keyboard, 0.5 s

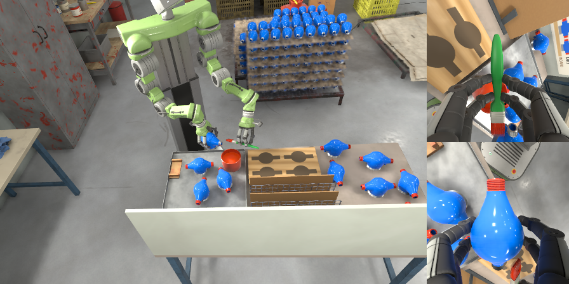R -171 1235 1173, 20 98 8, 51 -17 84, 69, tips 19 -43 146, 18 42 146, -18 42 146, -18 -44 146. L 26 1209 1099, -19 81 -56, -54 -56 -63, 12, tips 18 12 146, 18 -16 146, -18 -11 146, -18 10 145. Base. Camera 1396, -9 73 68, 99 12 0

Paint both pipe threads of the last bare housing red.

R> x15 L> a18 f6 s1 x12
